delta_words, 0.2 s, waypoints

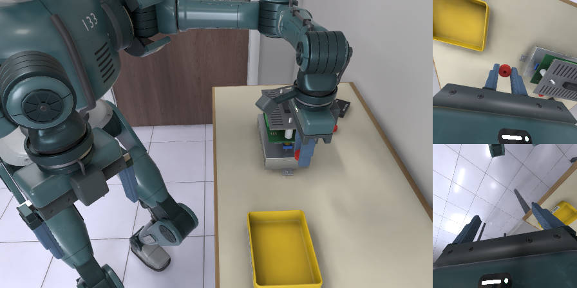R -178 379 279, 0 100 0, 67 0 74, 110. L 151 442 467, 0 100 0, -5 0 100, 25. Base. Camera 1325, -2 66 75, 100 3 0

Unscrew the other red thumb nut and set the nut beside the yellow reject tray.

R right 0 L right 1 down 49 near 4 cw 2 close 8 B500500500
